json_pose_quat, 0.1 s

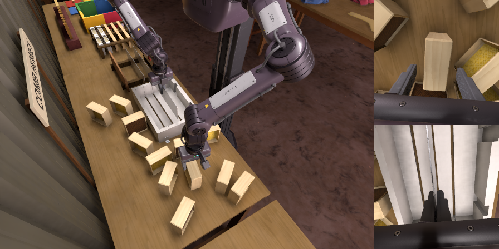R 309 -33 156, 0 0 -100, -99 11 0, 1. L 419 382 136, 1 0 -100, 95 -31 1, 65. Base. Camera 683 703 908, -37 -51 -78, -82 58 1
{"right": {"position": [0.309, -0.033, 0.156], "rotation": [0.000, 0.665, -0.746, -0.002], "gripper": 0.001}, "left": {"position": [0.419, 0.382, 0.136], "rotation": [0.001, 0.809, 0.588, 0.003], "gripper": 0.065}, "base": [0.000, 0.000, 0.000]}

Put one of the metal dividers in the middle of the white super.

{"right": {"position": [0.309, -0.033, 0.144], "rotation": [-0.001, 0.666, -0.746, -0.003], "gripper": 0.000}}
